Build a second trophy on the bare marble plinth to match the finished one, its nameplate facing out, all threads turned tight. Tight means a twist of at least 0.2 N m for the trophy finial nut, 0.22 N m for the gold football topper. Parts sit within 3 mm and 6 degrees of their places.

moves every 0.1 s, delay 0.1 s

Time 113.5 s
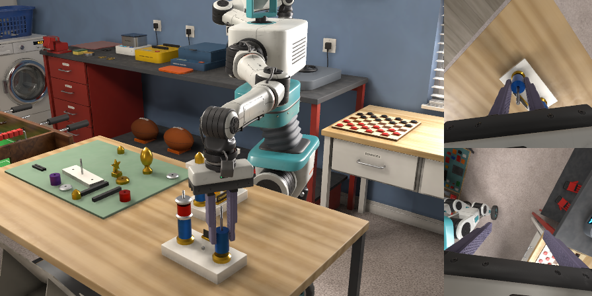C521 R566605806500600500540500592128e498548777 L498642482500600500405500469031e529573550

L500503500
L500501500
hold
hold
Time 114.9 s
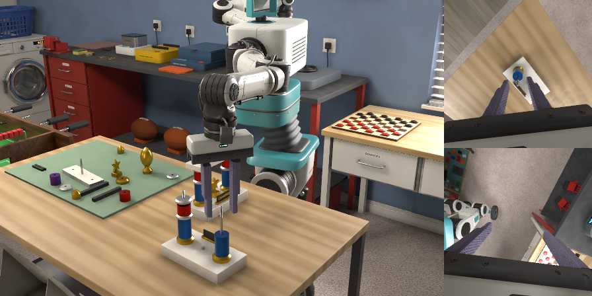C521 R566605806500600500540500592128e497548777 L497622483500600500405500469045e529564550

L467476527
L461492532
L459505533
L458513534e496510498
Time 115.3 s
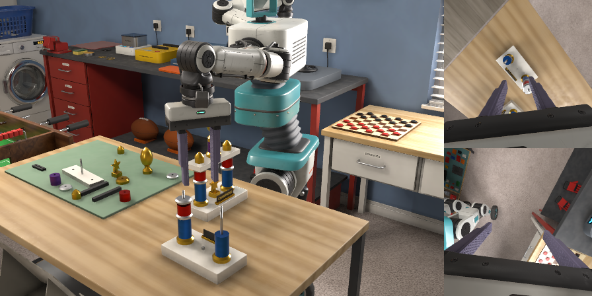C521 R566605806500600500540500592128e497548777 L484610493500600499405500469054e530559551

L458515534e492512497
L458514533e488508497
L458514533e486507497
L459515534
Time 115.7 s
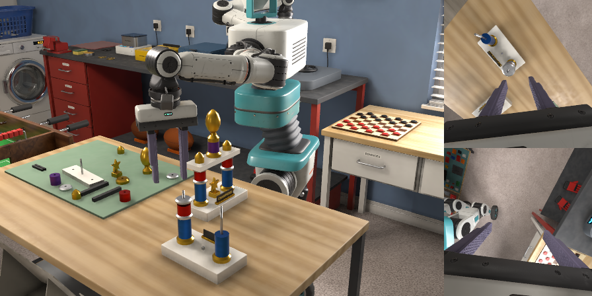C521 R566605806500600500540500592128e498549777 L466616508500600500405500469054e527562550

L458514534
L459515534
L460514534e475505498
L460514533e473507499
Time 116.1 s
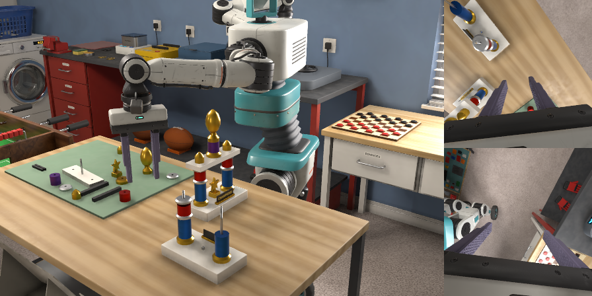C521 R566605806500600500540500592128e498548777 L447623523500600500405500469054e517564548

L459514533e469506500
L460514534
L461514535
L460514535
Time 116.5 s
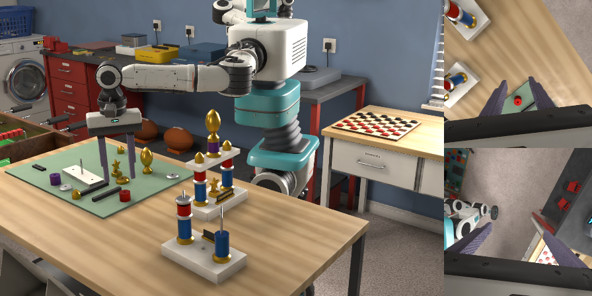C521 R566605806500600500540500592128e498548777 L430629538500600500405500469054e504566549

L460514535
L461514535
L460514535
L460514535
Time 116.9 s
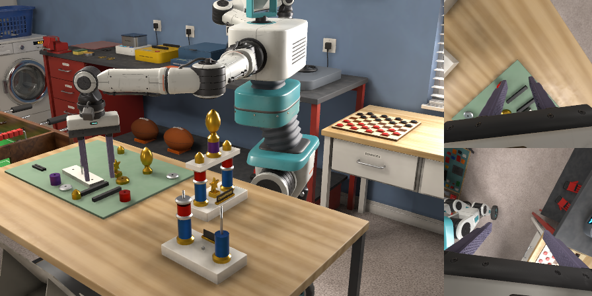C521 R566605806500600500540500592128e498548777 L413635554501600500405501469054e487568552

L461514535
L461514535
L461514535
L461514535
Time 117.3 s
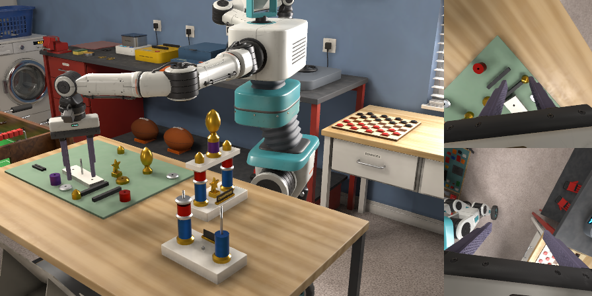C521 R566605806500600500540500592128e498548777 L395641569501600500405501469054e469572561

L463515533
L473517524e476506525
L485518513e486502515
L494511505e494501506
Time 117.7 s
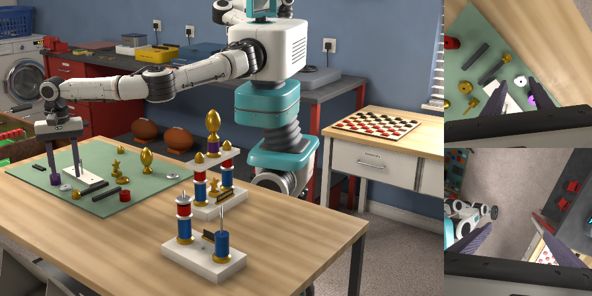C521 R566605806500600500540500592128e498548777 L380649583501600500405501469054e454576574

L498503501e499502501
hold
hold
L501509500
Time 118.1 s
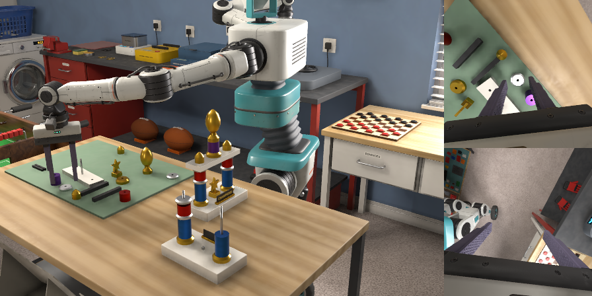C521 R566605806500600500540500592128e498548777 L379651584500600500405500469054e453577576

L501517500
L501516500
L500510499
L500505499
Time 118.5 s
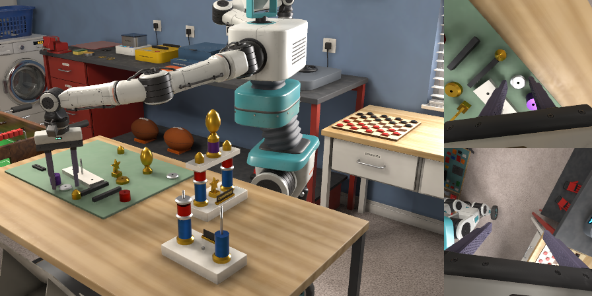C521 R566605806500600500540500592128e498548777 L379657584500600500405500469054e453578576

hold
hold
L500499500500500500460
L500499500500500500460
L500500500500500500460
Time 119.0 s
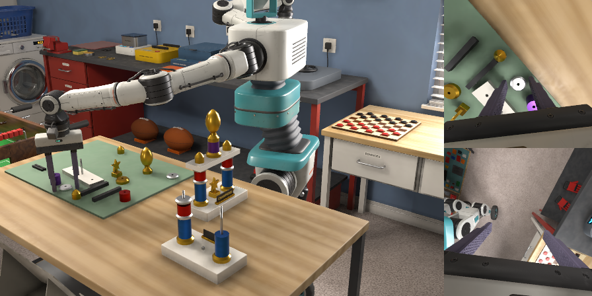C521 R566605806500600500540500592128e498548777 L379658584500600500405500469054e453579576

L500500500500500500460
L500500500500500500490
L500500500500500500490
L500500500500500500490
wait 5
L501489499
L504478496
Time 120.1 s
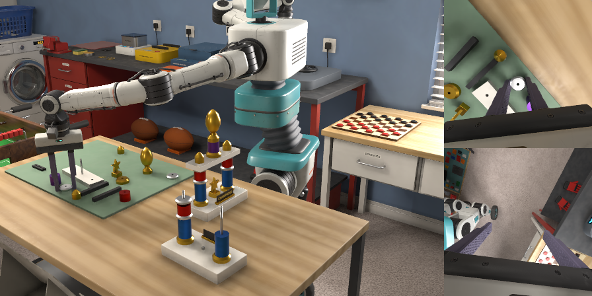C521 R566605806500600500540500592128e498548777 L379658584500600500405500469037e453579576

L513472488
L524471479
L533476471
L537483467
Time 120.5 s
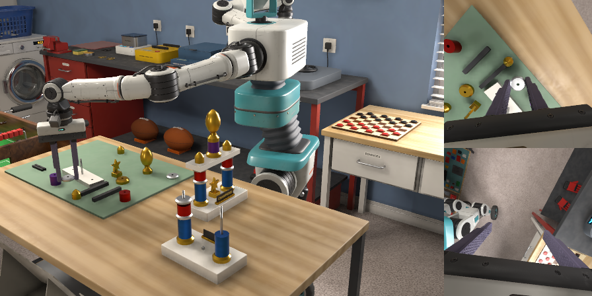C521 R566605806500600500540500592128e498548777 L385647579499600500405499469037e459574569

L538487466
L538487466
L538486466
L538487466
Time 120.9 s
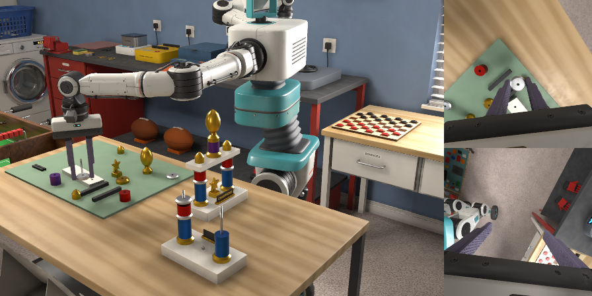C521 R566605806500600500540500592128e498548777 L401640564499600500405499469037e476570557

L538487466e537495486
L538487466e537497489
L538487466e536497491
L538486467
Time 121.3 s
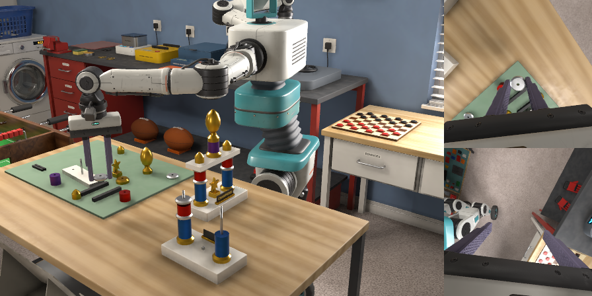C521 R566605806500600500540500592128e498549777 L418634549499600500405499469037e493568551

L538487467
L538487467
L538486467
L539486467
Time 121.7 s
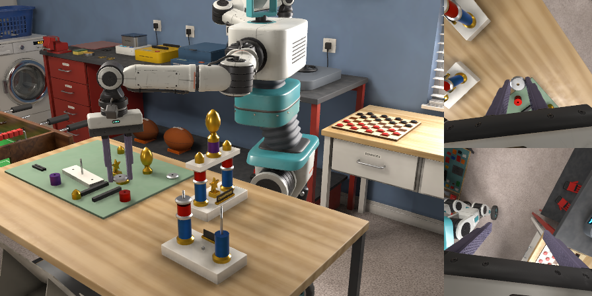C521 R566605806500600500540500592128e497548777 L434628534499600500405500469037e508566548

L539486467e528499502
L539487467e526500503
L539487468e522498503
L540486468e519496503
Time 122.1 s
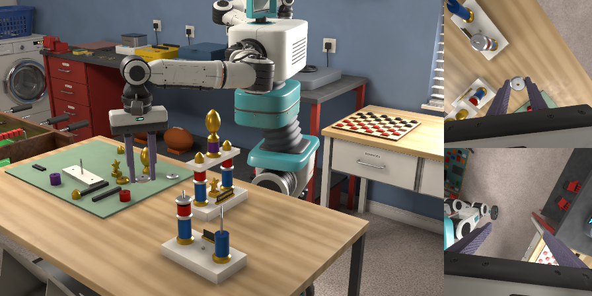C521 R566605806500600500540500592128e498549777 L452622520499600501405499469037e520564549

L539486468
L539487468
L540487468
L540487468
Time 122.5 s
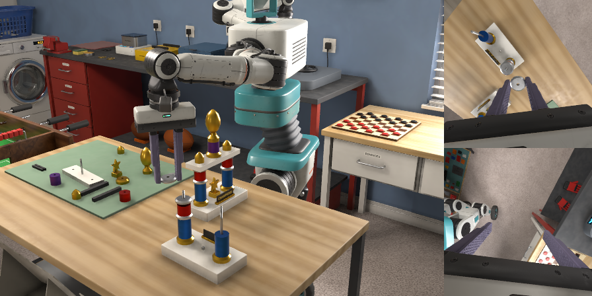C521 R566605806500600500540500592128e498548777 L469616506500600501405500469037e528562550

L540486468
L539487468e498493501
L539493468e494497500
L536501471
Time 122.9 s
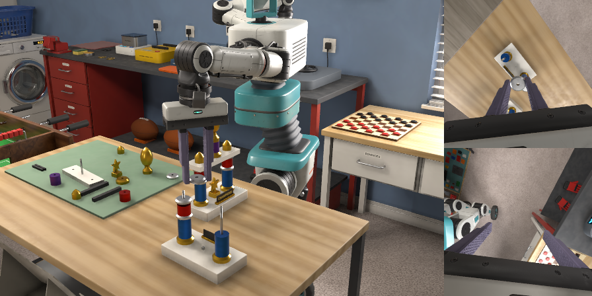C521 R566605806500600500540500592128e498548777 L487610491499600501405500469037e529558551

L525514480
L512524490
L503521496
L500511499
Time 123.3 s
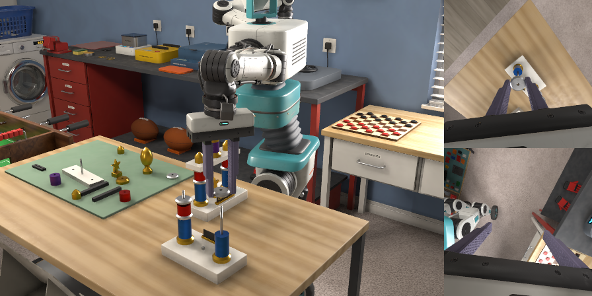C521 R566605806500600500540500592128e498549777 L498615483500600501405500469037e527560550

L499504500
L500501500
hold
hold
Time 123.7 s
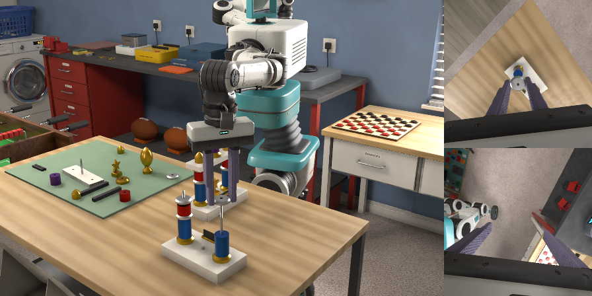C521 R566605806500600500540500592128e498549777 L498618482500600500405500469037e528562550

L499504500
L499507501
L499508500
L501507500
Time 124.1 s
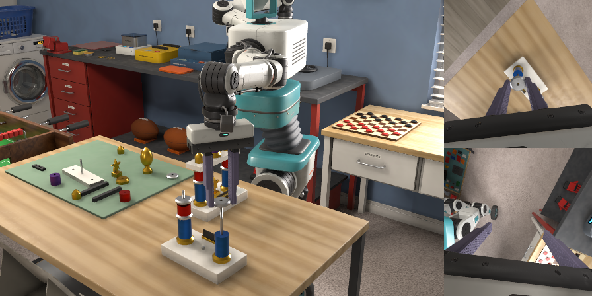C521 R566605806500600500540500592128e498549777 L498619482500600500405500469037e528563550

L500505500
hold
hold
hold
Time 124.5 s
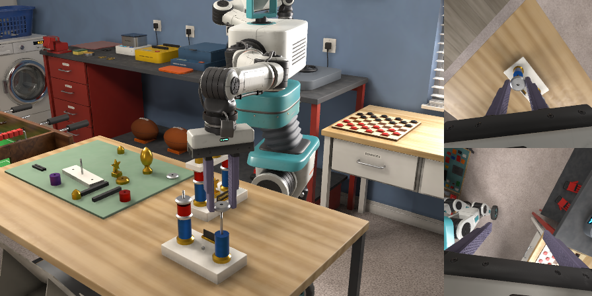C521 R566605806500600500540500592128e498549777 L498621482500600500405500469037e528564550

L500512500
L500525500
L500532500
L500532500
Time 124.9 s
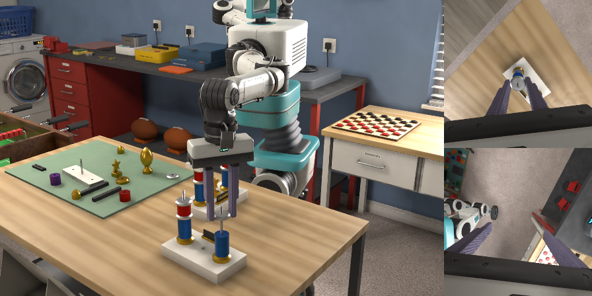C521 R566605806500600500540500592128e498549777 L498629482500600500405500469037e529566550

L500523500
L500512500500500501514
hold
L500501500500500500500
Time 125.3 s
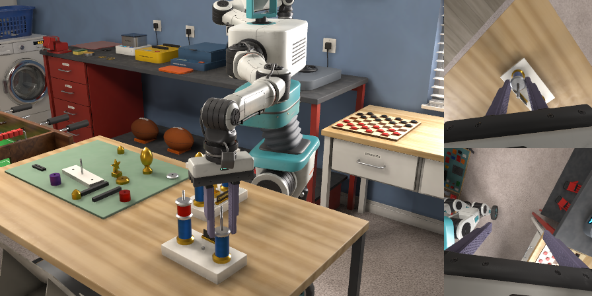C521 R566605806500600500540500592128e498548777 L498637482499600500405499469037e530571550

hold
hold
hold
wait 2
L500489500
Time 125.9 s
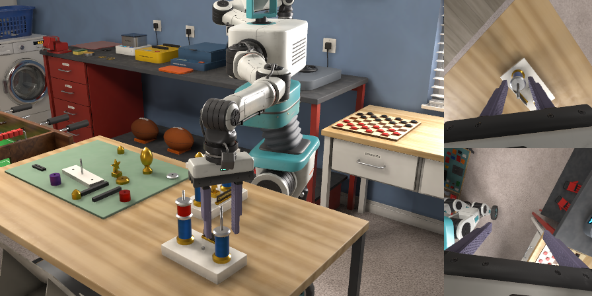C521 R566605806500600500540500592128e498549777 L498637482500600500405500469051e530571550

L500475500e500491501
L499461502e498486500
L496453504500500500495e497478500
L486455511e499477502
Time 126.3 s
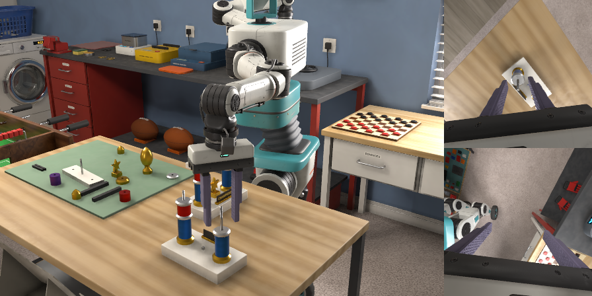C521 R566605806500600500540500592128e498549777 L497627483499600500405499469051e530567550

L475463520e500482502
L467480528e504494502
L462496533
L460509534
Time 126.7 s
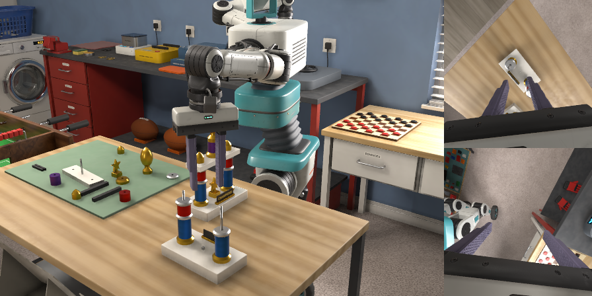C521 R566605806500600500540500592128e498548777 L488612491500600500405500469046e530560551

L460515535
L460516536
L462515537e492511497
L463515537
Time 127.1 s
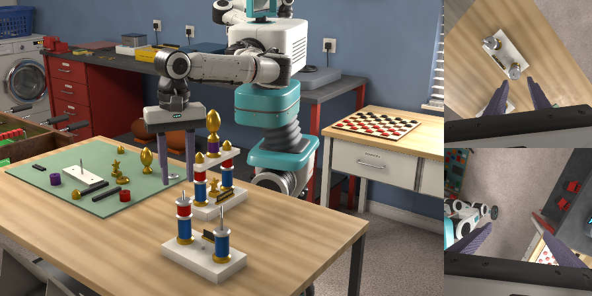C521 R566605806500600500540500592128e497548777 L471617506500600499405500469046e530562551

L465515538
L467514540
L468514542
L470514542e483506497
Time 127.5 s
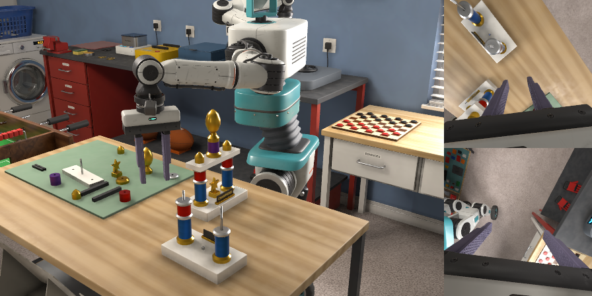C521 R566605806500600500540500592128e497548777 L455623523500600500405500469046e525565549

L470514543e482505498
L471513544e479503498
L472513544e476505498
L472513544
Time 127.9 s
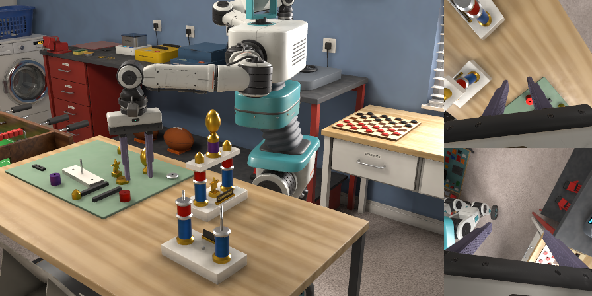C521 R566605806500600500540500592128e498549777 L442629542500600500405500469046e517567548

L473515543
L476523539
L480530532
L488531519
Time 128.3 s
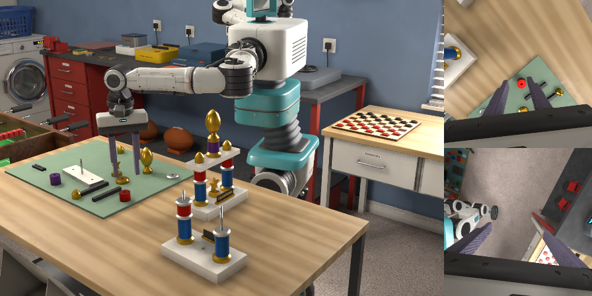C521 R566605806500600500540500592128e497548777 L430637560500600500405500469046e505567548

L495526508
L499515502
hold
hold
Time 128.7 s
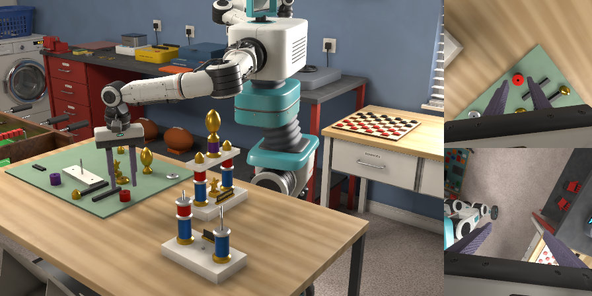C521 R566605806500600500540500592128e497548777 L427648566500600500405500469046e499567549

hold
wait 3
L499500500
hold
hold
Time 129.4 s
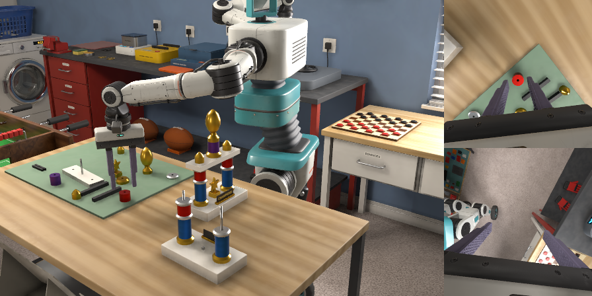C521 R566605806500600500540500592128e497548777 L427648566499600500405500469046e500567549

hold
L501505500
L501511500e499504500
L501516500
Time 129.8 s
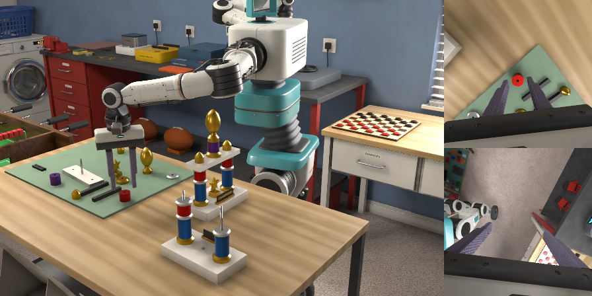C521 R566605806500600500540500592128e497548777 L427649566500600500405500469046e500567549

L500517500
L500514499
L500510500
L500505500
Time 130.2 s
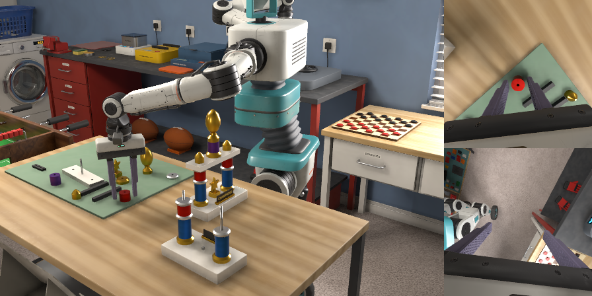C521 R566605806500600500540500592128e498548777 L427656566500600500405500469046e498568549

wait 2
L500500500500500500460
L500500500500500500460
L500500500500500500460
hold
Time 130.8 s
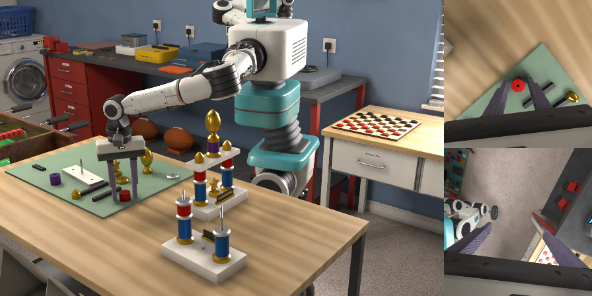C521 R566605806500600500540500592128e498548777 L427657566499600500405500469046e498568549

L500500500500500500460
hold
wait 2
L501488499
L503475497
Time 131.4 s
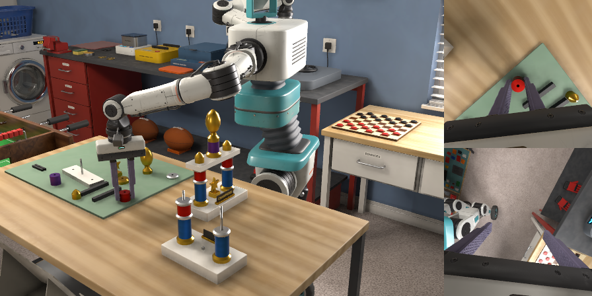C521 R566605806500600500540500592128e498548777 L427656566500600500405500469031e498568549

L508465488
L514461478
L520467467e525499498
L525475460e527500499
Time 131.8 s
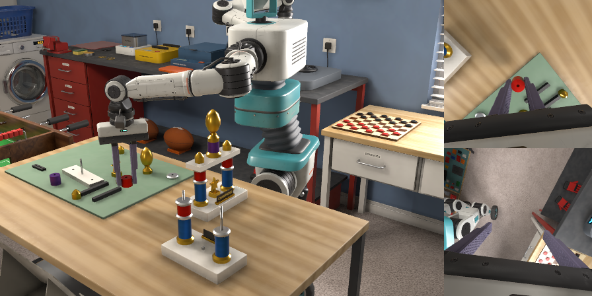C521 R566605806500600500540500592128e498548777 L432641559499600500405499469031e505567549

L527480457e527499500
L527481455e525498501
L527482456e522497502
L529482457e519497502
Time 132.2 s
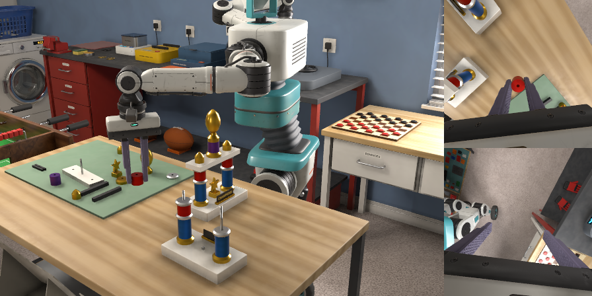C521 R566605806500600500540500592128e498548777 L443632540499600501405499469031e517566548

L530481457499500499500e516498502
L530481458
L532482460
L533481461
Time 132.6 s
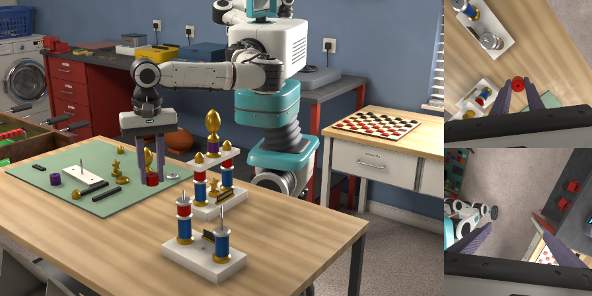C521 R566605806500600500540500592128e498548777 L457623521500600501405500469031e525565549

L534480462
L536480463e507495502
L537480465
L537480466
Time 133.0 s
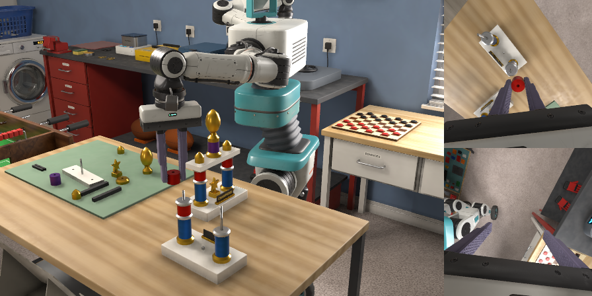C521 R566605806500600500540500592128e498548777 L472614504499600501405499469031e529562550

L538479467
L539481467
L539492467
L535505470
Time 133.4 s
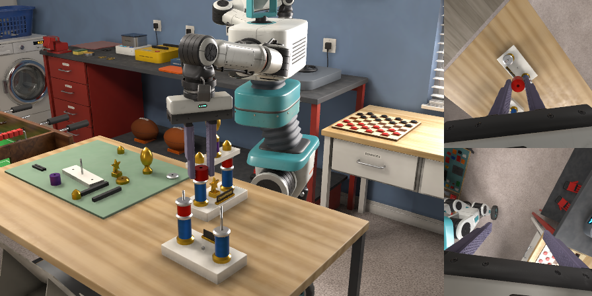C521 R566605806500600500540500592128e498548777 L489606490499600501405500469031e529557551

L523519480
L510528490
L502523496
L500512499
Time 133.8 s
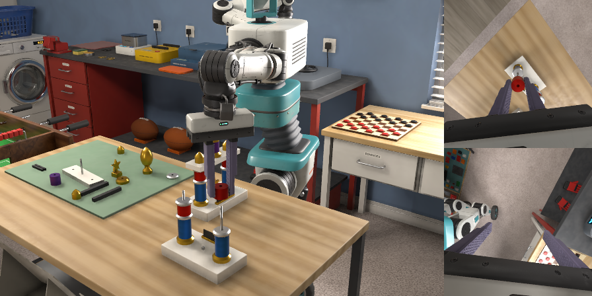C521 R566605806500600500540500592128e498548777 L498615483500600500405500469031e527559550

hold
L500501501
hold
hold
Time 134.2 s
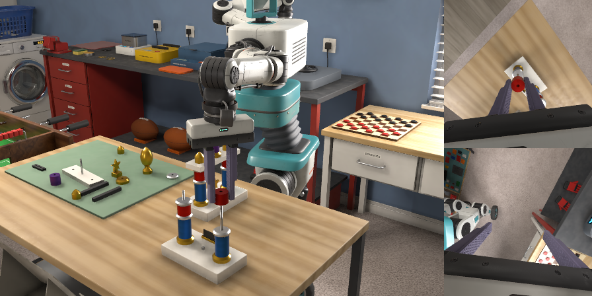C521 R566605806500600500540500592128e498548777 L498617483500600500405500469031e528560550

L500503500e500506500
L500507500
L500508500
L500507500
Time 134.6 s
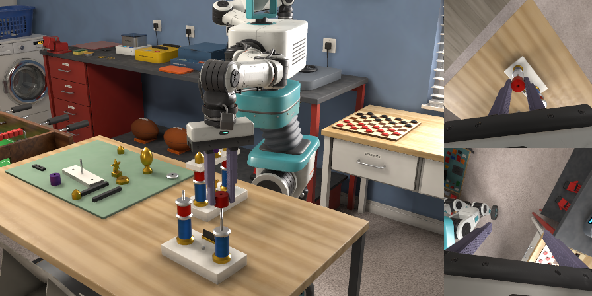C521 R566605806500600500540500592128e498549777 L498618483500600500405500469031e528562550

L500505500
hold
hold
hold
L500509500
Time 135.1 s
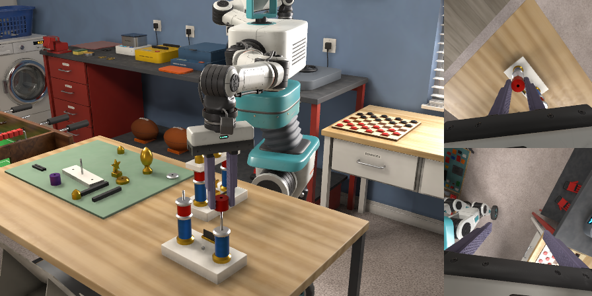C521 R566605806500600500540500592128e498549777 L498620482500600500405500469031e529563550

L500520500
L500527500
L500527500
L500520500
